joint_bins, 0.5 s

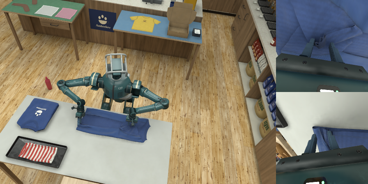R joints 75 73 -82 135 -126 74 156, 427 -264 842, 53 1 -85, -85 0 -53, 32. L joints 107 64 -109 133 -88 82 69, 332 230 844, 1 0 -100, 1 -100 0, 45. Torso joints 278. Base. Camera 1457 373 2618, -66 -7 -75, -18 98 7

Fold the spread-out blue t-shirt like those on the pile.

162 122 132 105 196 158 99 92 146 125 142 126 148 141 129 110 127 128 128 128
